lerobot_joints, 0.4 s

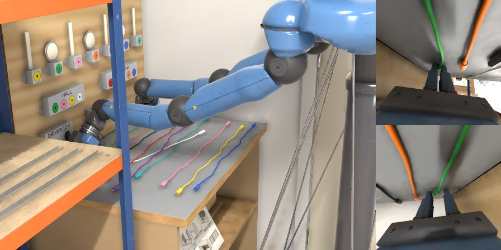R joints -3 56 33 -44 -78 80, 768 -326 18, 24 -67 -71, 94 33 0, 28. L joints -7 55 35 -44 -80 82, 765 280 18, 25 66 -71, -94 35 0, 11. Torso joints 491. Base. Camera -216 1583 690, 37 -87 -32, -92 -39 -2
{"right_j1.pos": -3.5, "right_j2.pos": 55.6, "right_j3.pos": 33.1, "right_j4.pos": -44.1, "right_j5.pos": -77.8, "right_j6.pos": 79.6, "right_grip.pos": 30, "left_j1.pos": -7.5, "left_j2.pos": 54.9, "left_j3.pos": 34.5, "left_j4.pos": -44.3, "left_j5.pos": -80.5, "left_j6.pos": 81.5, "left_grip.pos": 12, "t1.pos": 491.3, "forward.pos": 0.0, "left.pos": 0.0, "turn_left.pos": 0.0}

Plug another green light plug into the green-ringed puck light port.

{"right_j1.pos": -3.5, "right_j2.pos": 55.6, "right_j3.pos": 32.9, "right_j4.pos": -44.1, "right_j5.pos": -77.7, "right_j6.pos": 79.7, "right_grip.pos": 0, "left_j1.pos": -7.5, "left_j2.pos": 55.0, "left_j3.pos": 34.3, "left_j4.pos": -44.3, "left_j5.pos": -80.4, "left_j6.pos": 81.6, "left_grip.pos": 0, "t1.pos": 491.2, "forward.pos": 0.0, "left.pos": -0.1, "turn_left.pos": 0.0}
